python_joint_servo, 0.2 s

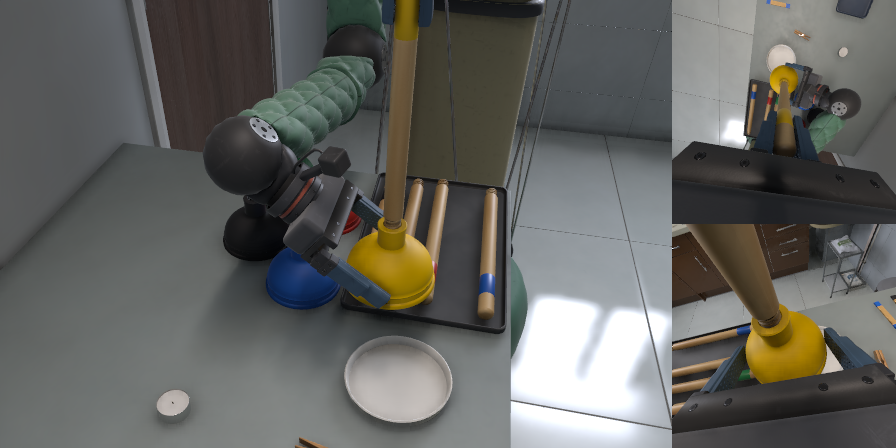R joints 25 -7 2 80 47 -101 100, 828 -13 141, -3 80 -59, 100 4 0, 106. L joints 85 24 -83 91 85 -95 -110, 826 -9 441, 1 0 -100, 6 -100 0, 21. Torso joints 902. Camera 1382 82 632, -76 -22 -61, -27 96 0
right.servo_j([0.439, -0.123, 0.038, 1.394, 0.828, -1.764, 1.741])
right.gripper.move(0.106)
left.servo_j([1.491, 0.423, -1.448, 1.593, 1.480, -1.659, -1.918])
left.gripper.move(0.021)
torso.move(0.902)

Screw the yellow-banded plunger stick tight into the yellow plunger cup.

right.servo_j([0.438, -0.123, 0.038, 1.394, 0.829, -1.761, 1.736])
right.gripper.move(0.096)
left.servo_j([1.494, 0.422, -1.454, 1.588, 1.492, -1.653, -2.381])
left.gripper.move(0.000)
torso.move(0.903)
